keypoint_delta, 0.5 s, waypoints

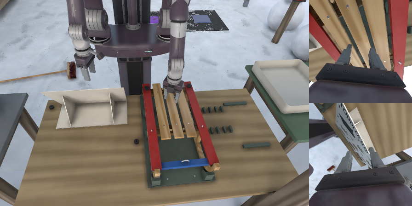R -298 641 761, 0 100 0, -20 0 -98, 52. L 117 771 736, 0 100 -1, 90 -1 -43, 52. Base. Camera 994, 2 74 67, 100 -3 0

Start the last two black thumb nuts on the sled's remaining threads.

R489493503492499501506499499 L478502482504501509496500491 B500500500
